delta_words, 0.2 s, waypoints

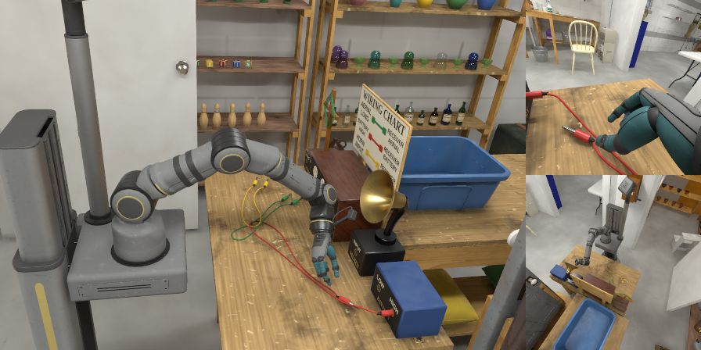R 224 786 905, 44 83 -34, -61 0 -79, 14, tips 12 21 105, 13 58 106, 5 36 62. Base. Camera 847, 3 48 88, 100 -6 0

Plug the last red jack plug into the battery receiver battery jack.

R right 6 down 6 near 2 ccw 1 open 1t500500500i500500500m500500500 B500500500
